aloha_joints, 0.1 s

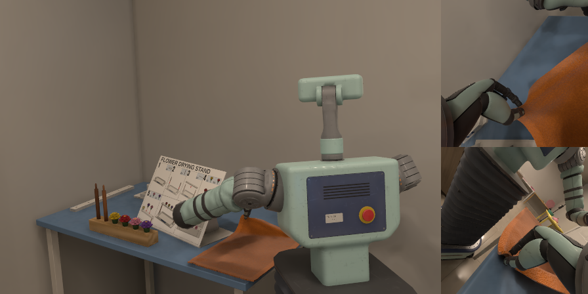R joints 71 32 -67 72 143 -95 -63, 447 -34 14, -9 8 -99, -73 68 12, 0, tips 12 29 105, 14 44 106, 5 36 62. L joints 52 46 -45 108 57 -83 54, 553 136 69, 16 13 -98, -87 49 -7, 0, tips 14 -32 103, 18 -46 104, 6 -38 53. Torso joints 221. Base. Camera -1205 565 746, 96 -18 -21, -19 -98 -2
[0.910, 0.804, -0.787, 1.889, 1.003, -1.449, 0.947, 0.00, 0.014, -0.032, 0.103, 0.018, -0.046, 0.104, 0.006, -0.038, 0.053, 1.235, 0.561, -1.173, 1.263, 2.500, -1.664, -1.098, 0.00, 0.012, 0.029, 0.105, 0.014, 0.044, 0.106, 0.005, 0.036, 0.062, 0.221, 0.000, 0.000, 0.000]

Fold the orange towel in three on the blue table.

[0.911, 0.804, -0.787, 1.887, 1.004, -1.448, 0.945, 0.00, 0.014, -0.047, 0.097, 0.017, -0.032, 0.097, 0.006, -0.037, 0.053, 1.230, 0.556, -1.174, 1.257, 2.499, -1.664, -1.104, 0.00, 0.014, 0.045, 0.100, 0.016, 0.029, 0.099, 0.005, 0.036, 0.060, 0.220, 0.000, 0.000, 0.000]
